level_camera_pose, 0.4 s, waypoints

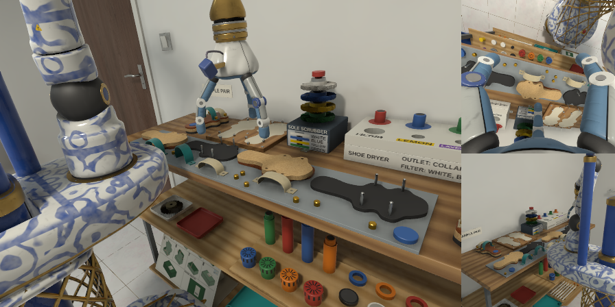R 0 158 514, 0 100 0, -56 0 83, 132, tips 0 -75 147, 64 37 148, -64 37 148. Base. Camera 370, -4 40 92, 99 10 0
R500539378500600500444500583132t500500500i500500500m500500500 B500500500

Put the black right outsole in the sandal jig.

R521548377500600500482500598136t500498499i502501499m498501499
